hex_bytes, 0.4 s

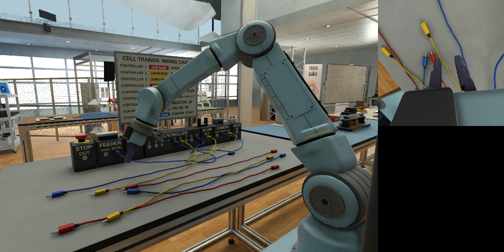R -188 204 627, -43 89 -14, -32 0 95, 25. Base. Camera 293, 0 17 99, 100 1 0

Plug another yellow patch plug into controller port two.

9DE60CA5396381655FA82800800800
